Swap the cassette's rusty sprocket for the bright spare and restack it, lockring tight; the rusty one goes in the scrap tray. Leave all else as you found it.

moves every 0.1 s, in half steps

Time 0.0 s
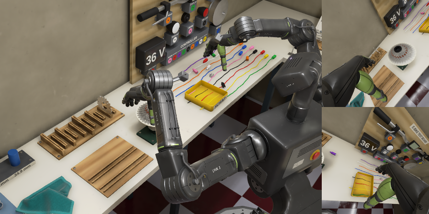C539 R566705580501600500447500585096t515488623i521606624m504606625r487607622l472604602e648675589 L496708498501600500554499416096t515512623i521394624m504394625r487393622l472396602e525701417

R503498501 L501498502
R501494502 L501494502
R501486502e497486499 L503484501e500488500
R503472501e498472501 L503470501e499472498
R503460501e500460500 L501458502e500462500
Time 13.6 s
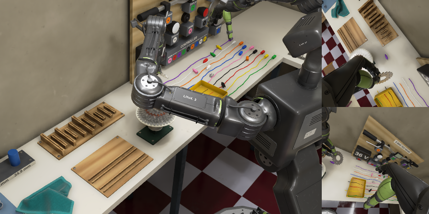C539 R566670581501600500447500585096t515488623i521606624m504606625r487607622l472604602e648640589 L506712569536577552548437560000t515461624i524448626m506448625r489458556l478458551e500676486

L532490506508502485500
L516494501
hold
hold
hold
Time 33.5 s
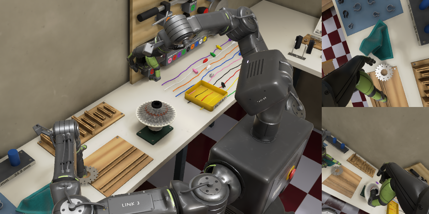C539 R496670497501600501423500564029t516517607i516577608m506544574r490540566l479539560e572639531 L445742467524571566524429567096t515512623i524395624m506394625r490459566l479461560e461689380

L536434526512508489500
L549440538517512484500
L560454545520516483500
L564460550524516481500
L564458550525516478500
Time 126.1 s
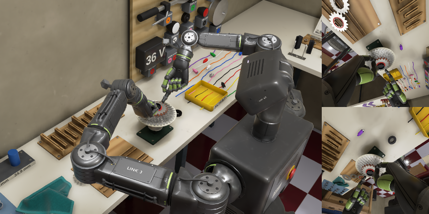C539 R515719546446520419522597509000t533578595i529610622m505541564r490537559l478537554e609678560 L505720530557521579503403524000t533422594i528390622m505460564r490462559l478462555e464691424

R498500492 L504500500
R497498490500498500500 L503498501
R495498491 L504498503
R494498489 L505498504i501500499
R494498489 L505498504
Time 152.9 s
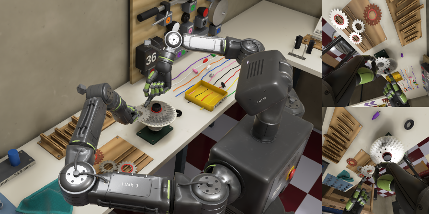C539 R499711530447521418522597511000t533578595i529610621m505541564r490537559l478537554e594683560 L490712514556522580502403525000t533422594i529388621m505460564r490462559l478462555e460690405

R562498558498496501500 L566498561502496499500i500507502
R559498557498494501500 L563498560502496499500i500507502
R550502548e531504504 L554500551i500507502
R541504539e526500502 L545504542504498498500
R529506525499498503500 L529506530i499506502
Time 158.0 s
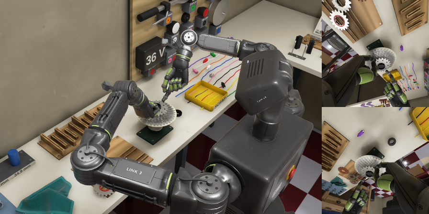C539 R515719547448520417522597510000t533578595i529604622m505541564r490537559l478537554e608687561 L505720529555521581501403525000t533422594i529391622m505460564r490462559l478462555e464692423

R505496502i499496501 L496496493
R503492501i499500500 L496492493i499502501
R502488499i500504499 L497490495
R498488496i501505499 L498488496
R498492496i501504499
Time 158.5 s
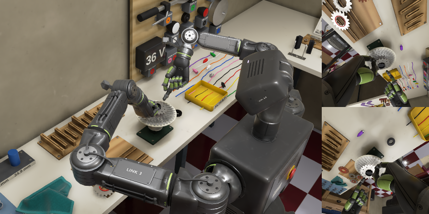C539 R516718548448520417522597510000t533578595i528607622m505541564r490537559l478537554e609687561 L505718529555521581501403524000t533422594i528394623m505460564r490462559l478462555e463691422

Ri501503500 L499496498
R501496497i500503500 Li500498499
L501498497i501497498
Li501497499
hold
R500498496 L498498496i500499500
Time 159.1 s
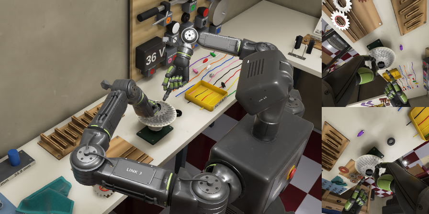C539 R516717548448520417522597510000t533578595i528610622m505541564r490537559l478537554e608687561 L505718529555521581501403524000t533422594i529390622m505460564r490462559l478462555e463691423

R499498494 L497498495
hold
L500498496
hold
hold
R510486506501504502500 L496486493
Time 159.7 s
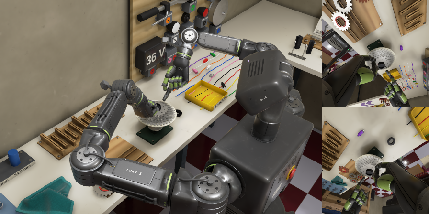C539 R516717547448520417522597510000t533578595i528610622m505541564r490537559l478537554e608687561 L504718528555521581501403524000t533422594i529390622m505460564r490462559l478462555e463691422

R523474517501508502500 L493472486
R537460528500510500500 L489460479
R544454533500512500500 L486454478
R538458530500512500500 L485456481
R527468522500508500500 L488468486
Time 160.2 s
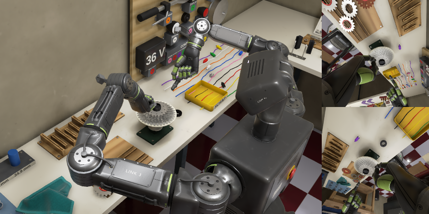C539 R523709555441520422522597508000t533578595i528610622m505541564r490537559l478537554e618684561 L501710525555521581501403524000t533422594i529390622m505460564r490462559l478462555e462687419

R513482511 L493482490
R505492502500502500500
hold
R500498496
hold
hold
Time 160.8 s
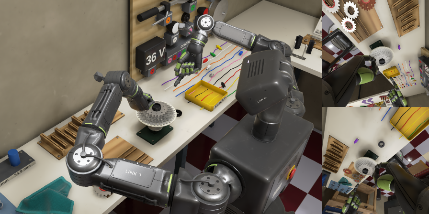C539 R526706557439520424522597507000t533578595i528610622m505541564r490537559l478537554e619684560 L500707524555521581501403524000t533422594i529390622m505460564r490462559l478462555e462686418

Lt500502502i499500500
Lt499515516i496501501m500500501
Lt494544531i491502502m500499505r500499501l500500501
Lt489570527i491504502m501500506r500498505l500500502
Lt486570511i492504501m501498507r500499504l500499504
Lt488548498i495502500l501499503
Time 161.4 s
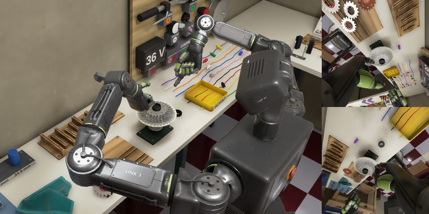C539 R526706557439520424522597507000t533578595i528610622m505541564r490537559l478537554e619684560 L500707524555521581501403524048t523489627i518394624m506459571r490461563l478462557e462686418

Lm500498504r500500502l501499503
Li499500500
Lm500499501r500499501
Lr500499501
Lr500499501
L501498497501502502500t500494502i500506502
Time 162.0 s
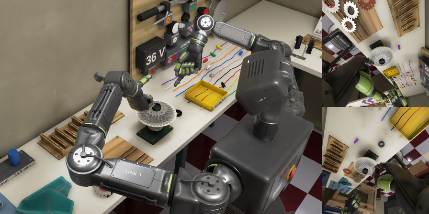C539 R526706557439520424522597507000t533578595i528610622m505541564r490537559l478537554e619684560 L500707524555521581501403524072t516512623i515394624m506457574r490460565l479461560e462686418

L495500496501506506500t500484501i500518498
L486504491501512511500t500484498
L478510489502518517500t500489495i500512491
L473514487502524521500t500491490i501511485
L473514487501526524500t500489485i499504492e502490504
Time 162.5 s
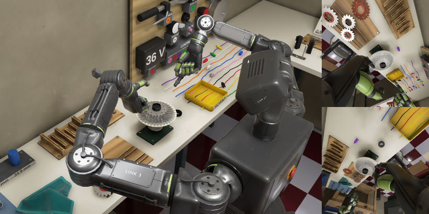C539 R526706557439520424522597507000t533578595i528610622m505541564r490537559l478537554e619684560 L497709522562526574513403522043t516494621i516416618m506456574r490460566l479461560e462687418

Re496490500 L473514487502526526500t499495491i500503493
L473512487504526525500t500496493
R501496497502500499500 L470512486504526525500t500497500i501504499l500500499
L470514486502526526500t500499498i500501499
L473514487502526526500t500496499i500504499m500500499r500500499
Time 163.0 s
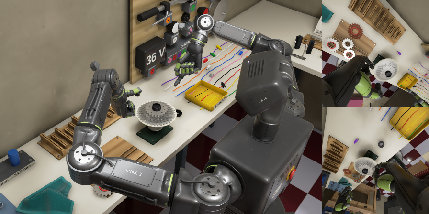C539 R526706557439520424523597508000t533578595i528610622m505541564r490537559l478537554e619683560 L489714518571541556543410512029t516484608i516423609m506456574r490460566l479461559e462685418

L476514488503526523500t500492498i501508497m500500497r500500497l501500497
L473514487503526523500t500501499i500499499m500500501r500500501l500500501
L473514487502526526500t500504500
L473512487502526526500m500500502r500500502l500500502
L475512486504526525500i500498501
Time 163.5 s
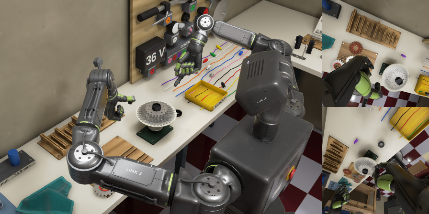C539 R526706557439520424523597508000t533578595i528610622m505541564r490537559l478537554e619683560 L481719515572557539563423496029t516483607i516423607m506457575r490460566l478461560e462685418

L475514486504526525500
L475514486501526524500
L475512486501526524500
L477512487504526525500
L477514487504526525500
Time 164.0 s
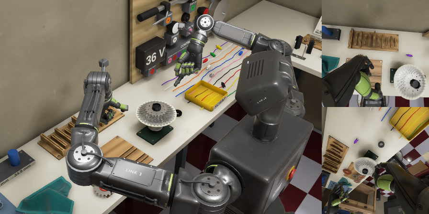C539 R526706557439520424523597508000t533578595i528610622m505541564r490537559l478537554e619683560 L474724511565572523576439476030t516484607i516422608m506457575r490460566l479461560e462685417

L476514485502528526500e498496492
L475514486502528526500e498494492
L475514486503526523500
L476514485503524523500
L477514487504526525500
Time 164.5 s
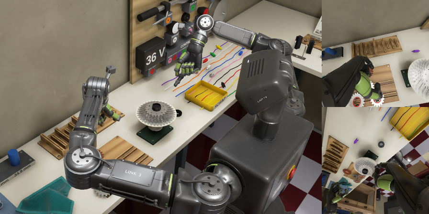C539 R526706557439520424523597508000t533578595i528610622m505541564r490537559l478537554e619682560 L466729507551586510579458455030t516484607i516422608m506457575r490460566l479461560e461685414

L477514487504526525500
L476514485502526526500
L478514484501526524500
L478514484503526523500
L478516484504526525500
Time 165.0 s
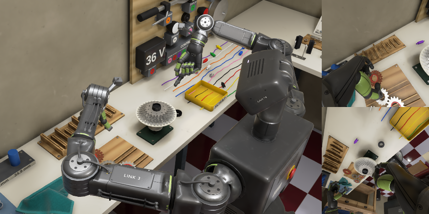C539 R526706557439520424523597508000t533578595i528610622m505541564r490537559l478537554e619682560 L460733504533594502573475437030t516484607i516422608m506457575r490460566l479461560e460686409

L476516485504526525500
L476518485504526525500
L478532484503526523500
L478552484501526524500e498518479
Re496500500 L482572487501522520500e499526485
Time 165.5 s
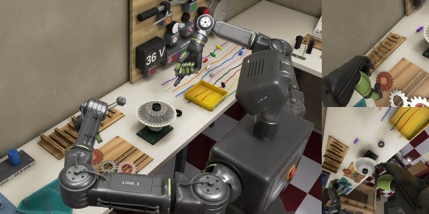C539 R526706557439520424523597508000t533578595i528610622m505541564r490537559l478537554e619682560 L452743500508600498556494418030t516484607i516422608m506457575r490460566l479461560e460690403

L488586490503514514500e501540493
Re496508502 L492582493502508508500e501540497
L495564496
L501540497
hold
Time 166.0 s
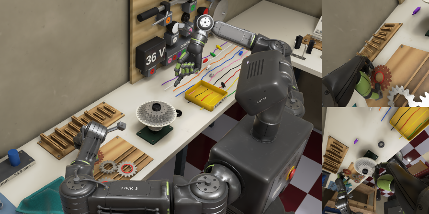C539 R526706557439520424523597508000t533578595i528610622m505541564r490537559l478537554e619683560 L450762498501600499550498413030t516484607i516422608m506457575r490460566l479461560e460698402

hold
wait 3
L500498500
hold
hold
hold
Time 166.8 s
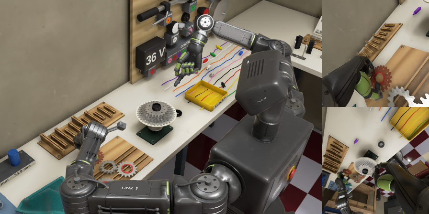C539 R526706557439520424523597508000t533578595i528610622m505541564r490537559l478537554e619683560 L450762499501600499550499414030t516484607i516422608m506457575r490460566l479461560e460698402

L497514495
L495528494
L496526493
L498516496
L501510497
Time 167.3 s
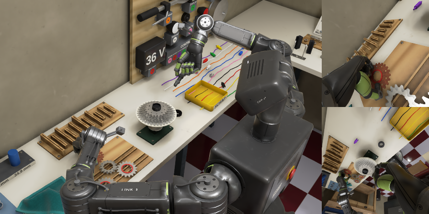C539 R526706557439520424523597508000t533578595i528610622m505541564r490537559l478537554e619683560 L449767498501600499550499414030t516484607i516422608m506457575r490460566l479461560e460701402

L502506499
L501502497
hold
hold
Lt501496499i500505500
hold
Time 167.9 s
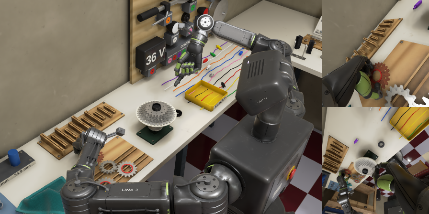C539 R526706557439520424523597508000t533578595i528610622m505541564r490537559l478537554e619683560 L449768498501600499550499414027t516482607i516425607m506457575r490460566l479461560e460702402

L501502497t501494499i500505500
Lt501496500i501505500
Li501505500
Lt500501500i500501500m500500499l500500499
Lt499498499i500503499m500500497r500500497l501500497
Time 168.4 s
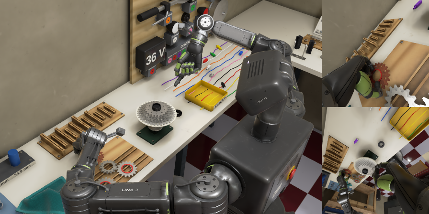C539 R526706557439520424523597508000t533578595i528610622m505541564r490537559l478537554e619683560 L449768498501600499550499414023t517480607i517428607m506456574r490460566l478461559e460702402

hold
Lt500495499i500504500m500500497r500500497l501500497
Lm500500497r500500497l500500497
Li501505499m500500497r500500497
Lm500500497r500500497l500499498
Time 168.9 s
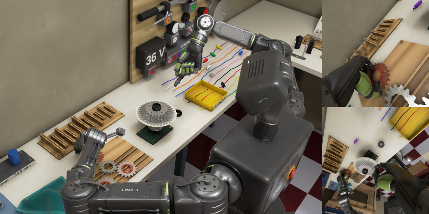C539 R526706557439520424523597508000t533578595i528610622m505541564r490537559l478537554e619683560 L449768498501600499550499414023t516480607i517428607m506456569r490460561l479461555e460702402

hold
L501498497m500500497r500499498l500499498
L501490497
L501474497
L499454498m500499499r500499499l500499499
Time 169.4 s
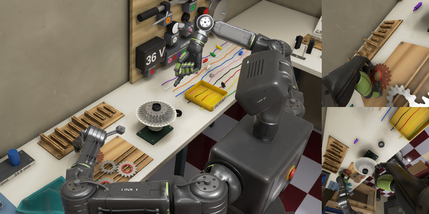C539 R526706557439520424523597508000t533578595i528610622m505541564r490537559l478537554e619683560 L449766498501600499550499414023t516480607i517428608m506456566r490460558l478459553e460701402

L501436497e496464497
L501418497
L504408498r499499499
L507404501
L519408510
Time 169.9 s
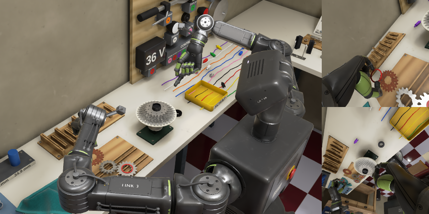C539 R526706557439520424523597508000t533578595i528610622m505541564r490537559l478537554e619683560 L450742499501600499550499414023t516480607i517428608m506455565r490458557l478459552e459690401

L536416522
L555434532e505464540
L570456543e508468550
L577474548
L580490549
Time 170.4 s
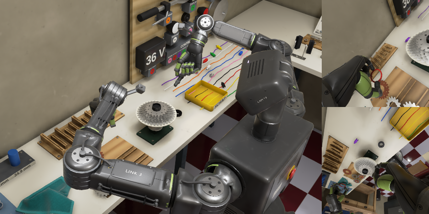C539 R526706557439520424523597508000t533578595i528610622m505541564r490537559l478537554e619683560 L467729510501600499550499414023t516480607i517428608m506455565r490458557l478459552e461682412

L581496550
L581498550
L580498549e527492574
L581498550e532490574
L580498549e535494572
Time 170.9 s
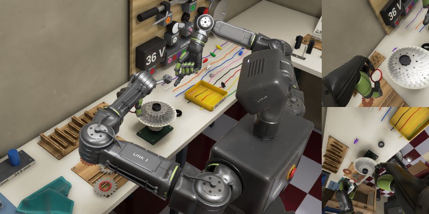C539 R526706557439520424523597508000t533578595i528610622m505541564r490537559l478537554e619683560 L486729523501600499550499414023t516479607i517428608m506455565r490458557l478459552e468680431

L581500548e542494573
L579500547
L572500543
L557508536
L533522519
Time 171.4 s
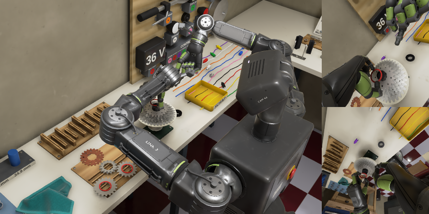C539 R526706557439520424523597508000t533578595i528610622m505541564r490537559l478537554e619683560 L507731537500600499550499414023t516479607i517428608m506455565r490458557l478459552e479680448

L514524506
hold
hold
hold
hold
L501500497503500501500
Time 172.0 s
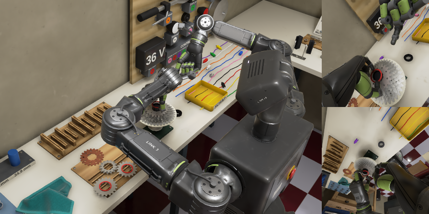C539 R526706557439520424523597508000t533578595i528610622m505541564r490537559l478537554e619683560 L508733538500600499550499414023t516479607i517428608m506455565r490458557l478459552e480682450

L500502496504500503500
L500504496
L501504497
L500502500
L500500500
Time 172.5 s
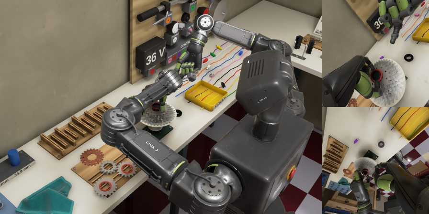C539 R526706557439520424523597508000t533578595i528610622m505541564r490537559l478537554e619683560 L508735538499600501550501414023t516479607i517428608m506455565r490458557l478459552e480682450

L499500498
hold
L496498497
L497498495
hold
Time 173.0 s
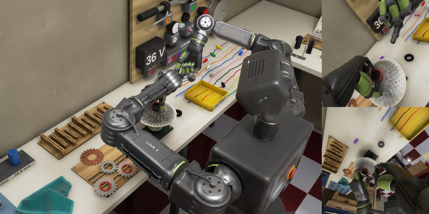C539 R526706557439520424523597508000t533578595i528610622m505541564r490537559l478537554e619683560 L508735538499600501550501414023t517480607i517428608m506455565r490458557l478459552e479683450

L500498496
L503498496
hold
hold
L501500497t501496498i500504499
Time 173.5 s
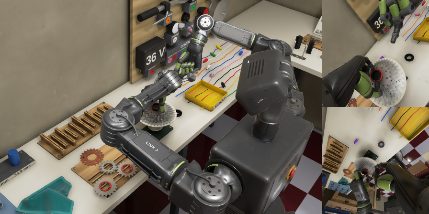C539 R526706557439520424523597508000t533578595i528610622m505541564r490537559l478537554e619683560 L508735538499600500550501414023t516479607i517428608m506455565r490458557l478459552e479683450

L501502497
L501504497
hold
hold
L501498497
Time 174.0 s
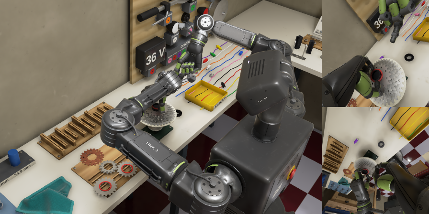C539 R526706557439520424523597508000t533578595i528610622m505541564r490537559l478537554e619683560 L508735538499600501550501414023t517479606i517428608m506455565r490458557l478459552e479683450

L501494497
L501490497
L501488497
L501488497
L499488498
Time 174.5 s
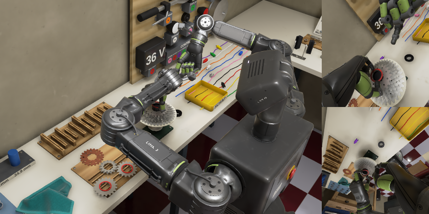C539 R526706557439520424523597508000t533578595i528610622m505541564r490537559l478537554e619683560 L508733538499600500550501414022t517479606i516427608m506455565r490458557l478459552e479682450

hold
L501496497
hold
hold
L500498496504500495500e495498494
L499498494509500491500
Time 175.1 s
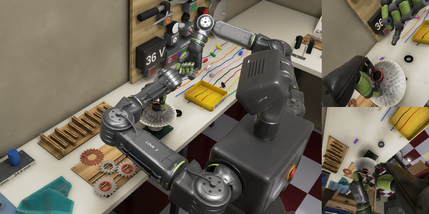C539 R526706557439520424523597508000t533578595i528610622m505541564r490537559l478537554e619683560 L508733538501600502550501414022t517479606i516427608m506455565r490458557l478459552e479682449

L496498493512500489500
L497500495513500486500
L498500496511500487500
L500498496509500491500
L500498496506500495500
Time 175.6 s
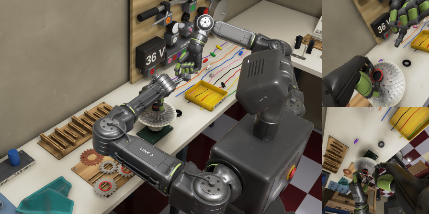C539 R526706557439520424523597508000t533578595i528610622m505541564r490537559l478537554e619683560 L508733537512599512551505414022t517479606i516427608m506455565r490458557l478459552e474685444

hold
hold
hold
L501500497497500499500
L501500497495500496500t499497499i501505498
L501500497495500494500
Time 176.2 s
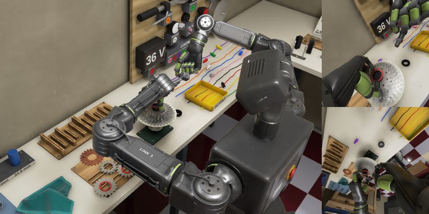C539 R526706557439520424523597508000t533578595i528610622m505541564r490537559l478537554e619683560 L508734537514598511551503414022t517479606i516427608m506455565r490458557l478459552e474686444

L501502497495500496500
L501504497496500497500
L501504497
L501502497
L500500500
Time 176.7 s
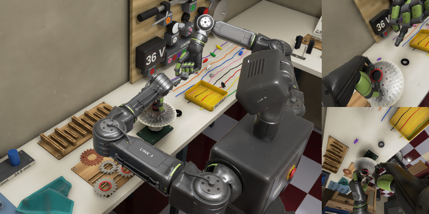C539 R526706557439520424523597508000t533578595i528610622m505541564r490537559l478537554e619683560 L508735537516598509551499414023t517479606i517427608m506455565r490458557l478459552e475687444

hold
L499500498
L498498496
L497498495
hold
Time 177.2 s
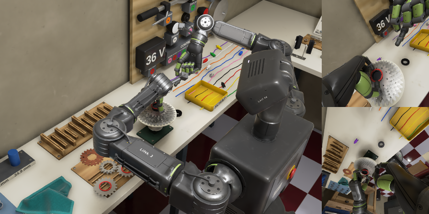C539 R526706557439520424523597508000t533578595i528610622m505541564r490537559l478537554e619683560 L508735537516598508551499414023t517479606i517428608m506455565r490458557l478459552e475687444

L500498496
hold
L503498496
L501500497
hold
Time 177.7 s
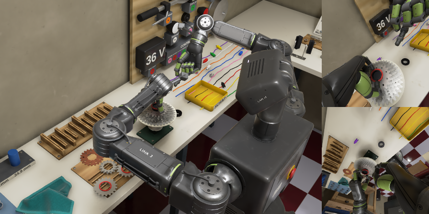C539 R526706557439520424523597508000t533578595i528610622m505541564r490537559l478537554e619683560 L508735537516598508551499414022t516479606i517428608m506455565r490458557l478459552e474687444

L501502497
L501502497
hold
hold
hold
L501502497
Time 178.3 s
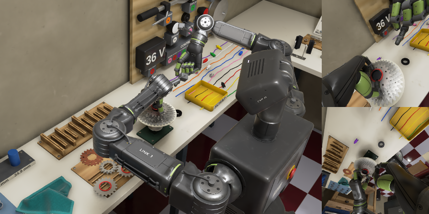C539 R526706557439520424523597508000t533578595i528610622m505541564r490537559l478537554e619683560 L508736537516598508551499414022t516479606i517428608m506455565r490458557l478459552e474688444

L501506497
L501506497
L501504497
L501504497
L501504497
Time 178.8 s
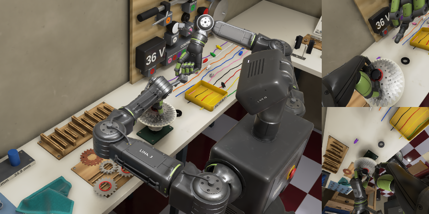C539 R526706557439520424523597508000t533578595i528610622m505541564r490537559l478537554e619683560 L508738537516598508551499414022t516479606i517428608m506455565r490458557l478459552e474689444

hold
L501498497
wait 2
Lt500499499i500503499
Lt500499500i500501500
Lt500502500i500498500
Lt499504500i500495500
Lt499505501
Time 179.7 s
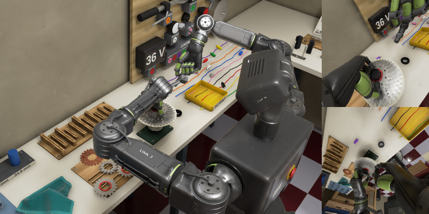C539 R526706557439520424523597508000t533578595i528610622m505541564r490537559l478537554e619683560 L508738537516598508551499414025t516481606i517425608m506455565r490458557l478459552e474689444

Lm500501504r500500503l501502503
Lm500501507r500501504l500501503
Lt500501500r500501503
Lr500500502l500500502
Lr500500502
Lr500500502
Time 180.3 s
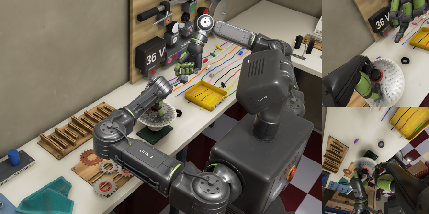C539 R526706557439520424523597508000t533578595i528610622m505541564r490537559l478537554e619683560 L508738537516598508551499414030t516484607i516423608m506456572r490459562l478460556e474689444

Ll501500501
hold
L501488497
L501472497l500501501
L501452497m500500501r500501501e504468503
L501434497m500500502r500500502l500500502
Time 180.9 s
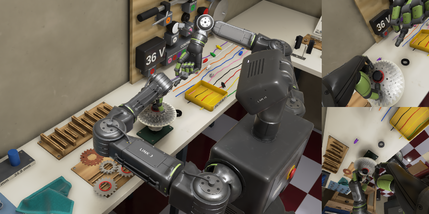C539 R526706557439520424523597508000t533578595i528610622m505541564r490537559l478537554e619683560 L508733538516598509551499414030t516484607i516423608m506456572r490459563l478461557e475685444

L500432496i499500500r500500502
L500442496r500500502
L501464497m500500501l501500501
L501482497
hold
